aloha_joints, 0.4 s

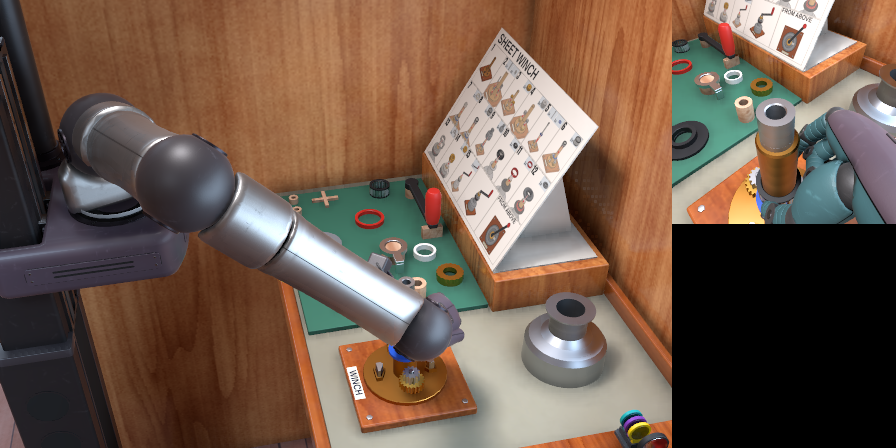R joints 70 74 42 87 5 50 -68, 458 -155 112, -29 50 -81, 87 50 0, 23, tips 14 21 125, 14 72 125, 6 45 62, -10 42 56, -22 42 51. Torso joints 802. Base. Camera 206 -1041 954, 14 81 -57, 98 -19 -3
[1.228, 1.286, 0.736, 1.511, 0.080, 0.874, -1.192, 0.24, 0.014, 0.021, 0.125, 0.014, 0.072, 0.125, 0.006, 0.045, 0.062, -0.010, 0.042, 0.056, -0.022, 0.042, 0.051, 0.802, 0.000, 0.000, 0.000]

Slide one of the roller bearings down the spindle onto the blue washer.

[1.219, 1.326, 0.723, 1.491, 0.070, 0.859, -1.210, 0.09, 0.015, 0.034, 0.122, 0.016, 0.058, 0.122, 0.006, 0.046, 0.062, -0.011, 0.042, 0.056, -0.022, 0.042, 0.051, 0.802, 0.000, 0.000, 0.000]
